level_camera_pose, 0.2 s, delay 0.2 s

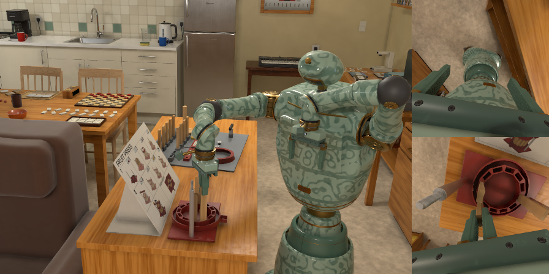R 4 677 1306, -1 100 -1, -40 0 92, 9. L 365 605 1410, 0 100 0, -70 0 71, 110. Base. Camera 832, 1 35 94, 100 -2 0
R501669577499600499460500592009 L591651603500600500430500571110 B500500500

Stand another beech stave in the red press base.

R501672576499600499460500592000
